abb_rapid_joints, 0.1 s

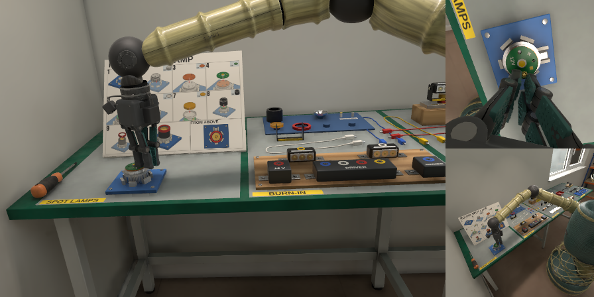R joints 114 -1 65 70 122 77 38, 802 217 67, 0 0 -100, 40 -92 0, 8. Torso joints 398. Base. Camera 62 479 367, 79 -51 -35, -56 -82 -7
MoveAbsJ [113.8,-0.6,64.9,70.3,122.0,76.7,38.2], vmax, fine, tool0;
g_MoveTo 8.1;
Set_torso [398.1];
Set_base [0.0,0.0,0.0];

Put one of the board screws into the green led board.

MoveAbsJ [114.6,-1.3,63.7,70.0,123.6,75.9,50.4], vmax, fine, tool0;
g_MoveTo 18.2;
